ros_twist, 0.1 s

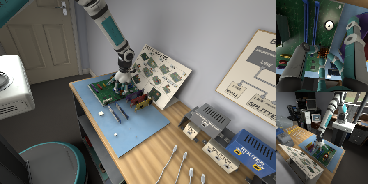R 596 -43 56, 0 0 -100, -69 -72 0, 30, tips 0 -22 146, 100 -32 140, 15 19 147, -13 19 146, -100 -32 140. Base. Camera 206 -556 581, 57 54 -62, 77 -62 17

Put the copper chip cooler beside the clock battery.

twist: {linear: {x: 0.000, y: 0.000, z: 0.000}, angular: {x: 0.00, y: 0.00, z: 0.00}}
gripper: {position: 0.016}
thumb: {thumb_x: 0.000, thumb_y: -0.057, thumb_z: 0.030}
index: {index_x: 0.000, index_y: 0.000, index_z: 0.000}
middle: {middle_x: 0.005, middle_y: 0.037, middle_z: 0.021}
ring: {ring_x: -0.023, ring_y: 0.029, ring_z: 0.026}
little: {little_x: 0.012, little_y: 0.000, little_z: 0.000}
cmd_vel: {linear: {x: 0.000, y: 0.000}, angular: {z: 0.00}}
